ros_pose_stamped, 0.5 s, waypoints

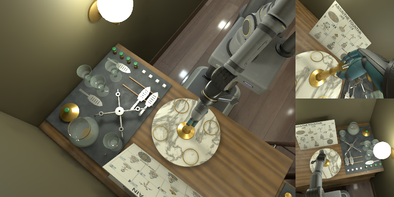R 492 8 235, -1 1 -100, 100 -9 -1, 25, tips 13 20 104, 20 58 105, 5 58 105. Base. Camera 770 -11 1044, -27 -21 -94, -61 79 0
pose: {position: {x: 0.4920, y: 0.0083, z: 0.2346}, orientation: {x: -0.738, y: -0.675, z: -0.001, w: 0.008}}
gripper: {position: 0.0251}
thumb: {thumb_x: 0.0130, thumb_y: 0.0201, thumb_z: 0.1038}
index: {index_x: 0.0203, index_y: 0.0575, index_z: 0.1052}
middle: {middle_x: 0.0049, middle_y: 0.0580, middle_z: 0.1051}
base: {forward: 0.0000, left: 0.0000, turn_left: 0.000}

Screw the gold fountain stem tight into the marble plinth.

pose: {position: {x: 0.4932, y: 0.0078, z: 0.2360}, orientation: {x: -0.968, y: -0.253, z: 0.002, w: -0.002}}
gripper: {position: 0.0103}
thumb: {thumb_x: 0.0130, thumb_y: 0.0340, thumb_z: 0.1008}
index: {index_x: 0.0191, index_y: 0.0495, index_z: 0.1033}
middle: {middle_x: 0.0054, middle_y: 0.0505, middle_z: 0.1020}
base: {forward: -0.0001, left: 0.0000, turn_left: 0.000}
